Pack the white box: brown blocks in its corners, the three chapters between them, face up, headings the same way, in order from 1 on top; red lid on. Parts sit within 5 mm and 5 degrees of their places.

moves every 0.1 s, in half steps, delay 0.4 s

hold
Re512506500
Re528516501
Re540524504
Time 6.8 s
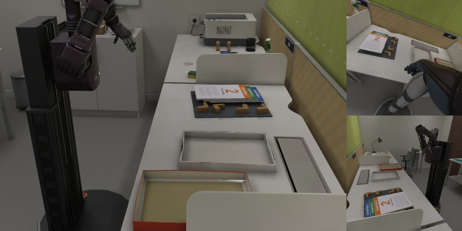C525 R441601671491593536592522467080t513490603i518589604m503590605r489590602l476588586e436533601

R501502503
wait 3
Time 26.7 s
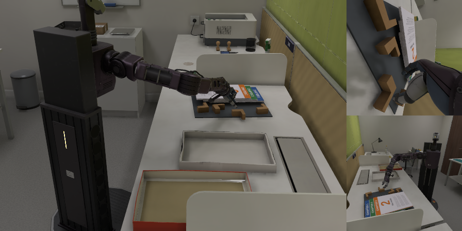C525 R574679681564577504494500600050t512508605i520571605m506571606r492534556l482533550e513624605

R502528501t500504500i500495500m500494500
R500518500t500504500i500495500m500494500
R500510500t500505500i500495500m500494500
Rt500505500i500495500m500494500
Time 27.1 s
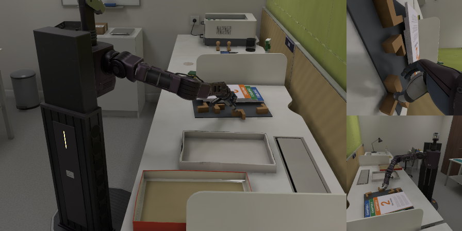C525 R575686682564577504494500600040t512513605i520566605m506566606r492534556l482533550e512630607

Rt500505500i500495500m500494500
R497500501t500501499i500495500m500498499
Ri500495500
R497494501t500507498i500498499m500495498
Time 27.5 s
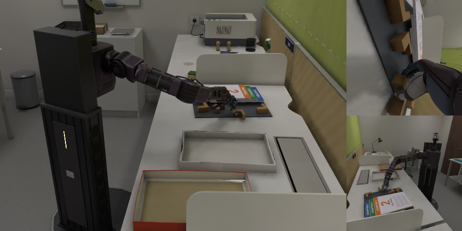C525 R576691681564577504494500600028t513518605i520559605m505558606r492534556l482533550e512634608

R497464501t501517496i499496498m499492497r500500498l500501499
R497432498t502524493i499492497m499489496l501500498
R497420486500504500500t502525493i499490497m499488496r500500497l501500498
R498430468500508500500m500488495l501500498
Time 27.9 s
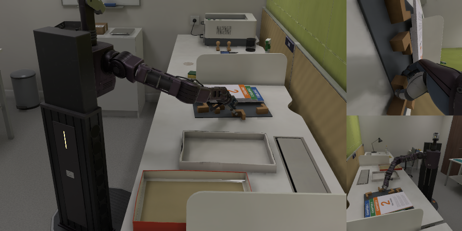C525 R576691682564577504494500600024t512518605i520554606m506555606r492534556l482533550e512634608

R503460438500516500500i498489497m500487495r500500498l500500498
R503482415500522500500t502523492r500500498l500500498
R501496400500526500500
R499498396500530500500r500500498l500500498
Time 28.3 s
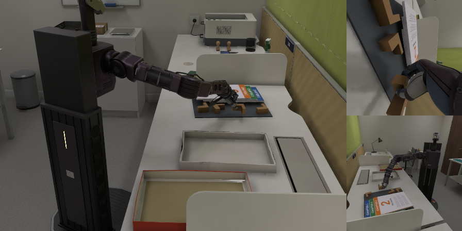C525 R576681681564577503495500600020t513521604i520555605m505554606r492534554l483533548e513626605

R502502395500534500500
R501504392499536502500r500500498l500501498
R503504389499540502500
R505502386500546500500
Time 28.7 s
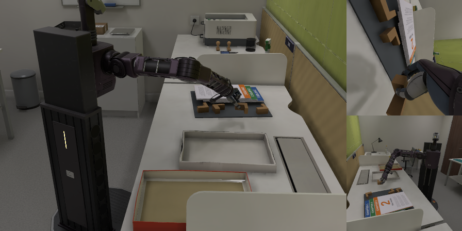C525 R577676665564576495508500600020t513522605i520555605m506554606r492534551l482533546e511607601

R505502386500550500500r500501499l500501499
R507502387500550500500
R506500388499552502500
R507500387497554501500
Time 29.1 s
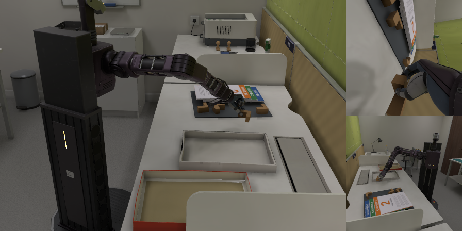C525 R578676644561577480531500595020t513522605i520555605m506554606r492533549l482534544e506602593

R506500388497554501500i499489496r499501499
R508502389498556499500
R508500392500558500500
R508500397500560500500
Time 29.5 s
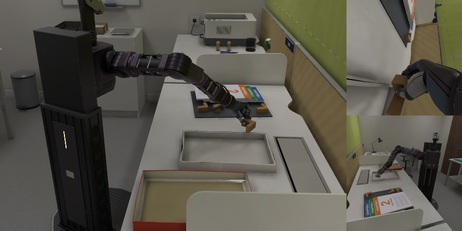C525 R579676620551577461562500579020t513522605i520555605m506554606r492534548l482535543e501599587

R508500399500560500500
R508500399498562499500
R509500406497560501500
R507500417497554501500
